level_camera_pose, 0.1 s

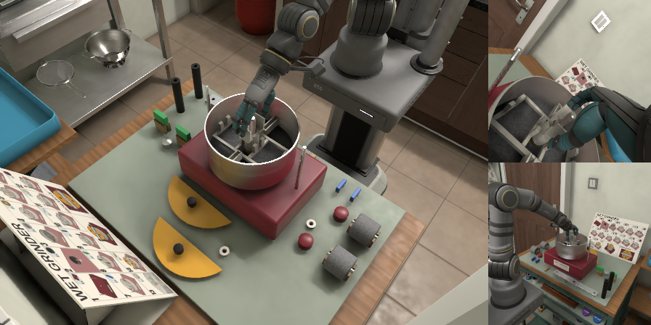R 20 606 543, -16 97 -17, -62 -23 -75, 64, tips 13 1 104, 18 77 105, 4 77 105. Base. Camera 828, 0 81 59, 100 0 0
R505652386484597483438477425064t500500500i500500500m500500500 B500500500

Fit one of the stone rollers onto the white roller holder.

R505644385484597483438477425066t500498500i500503500m500503500
